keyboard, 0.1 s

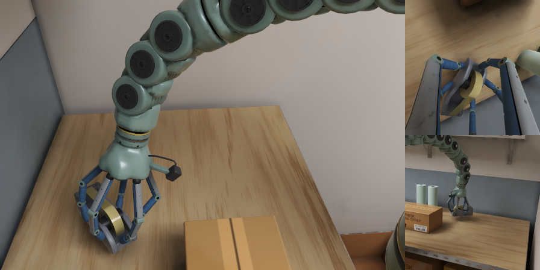R -174 573 434, -25 94 -24, -89 -32 -32, 72, tips 0 -38 190, 32 -11 191, 19 26 191, -34 46 191, -55 -18 191. Camera 637, 0 62 79, 100 0 0

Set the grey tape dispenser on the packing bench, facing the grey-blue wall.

> r1 x15 index -1 0 -1
